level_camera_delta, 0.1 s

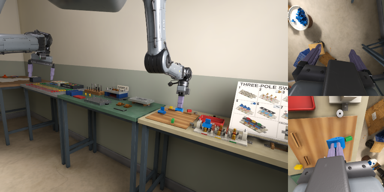R 240 244 909, -8 98 -16, -43 -18 -89, 7. L -591 97 872, -21 97 10, 90 15 41, 94. Base. Camera 334, 1 21 98, 100 -5 0

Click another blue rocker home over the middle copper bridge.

R533475464503503498493 L500500500 B500500500
